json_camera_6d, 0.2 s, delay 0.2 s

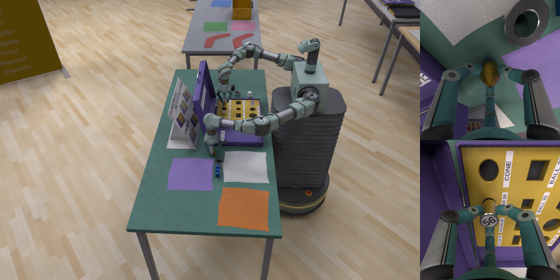R 102 -268 2227, 4 75 66, 83 35 -44, 26, tips 0 -22 146, 18 10 146, -18 10 146. L 13 70 1937, 3 75 66, -7 66 -75, 32, tips 0 24 147, 21 -12 146, -21 -12 146. Base. Camera 1354, -4 -75 -66
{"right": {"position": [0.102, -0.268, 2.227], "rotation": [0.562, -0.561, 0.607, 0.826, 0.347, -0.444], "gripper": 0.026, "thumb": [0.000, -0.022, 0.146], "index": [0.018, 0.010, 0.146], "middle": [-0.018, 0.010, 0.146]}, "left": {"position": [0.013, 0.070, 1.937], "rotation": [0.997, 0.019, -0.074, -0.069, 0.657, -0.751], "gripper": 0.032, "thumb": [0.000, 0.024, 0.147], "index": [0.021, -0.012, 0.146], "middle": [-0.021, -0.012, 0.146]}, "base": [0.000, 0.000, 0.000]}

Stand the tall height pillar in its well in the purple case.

{"right": {"position": [0.100, -0.262, 2.225], "rotation": [0.563, -0.557, 0.610, 0.826, 0.348, -0.444], "gripper": 0.011, "thumb": [0.000, -0.006, 0.138], "index": [-0.001, -0.002, 0.135], "middle": [0.002, -0.001, 0.134]}, "left": {"position": [0.014, 0.070, 1.937], "rotation": [0.997, 0.020, -0.074, -0.069, 0.657, -0.751], "gripper": 0.017, "thumb": [0.000, 0.006, 0.139], "index": [0.001, 0.000, 0.136], "middle": [-0.002, 0.000, 0.135]}, "base": [0.000, 0.000, 0.000]}
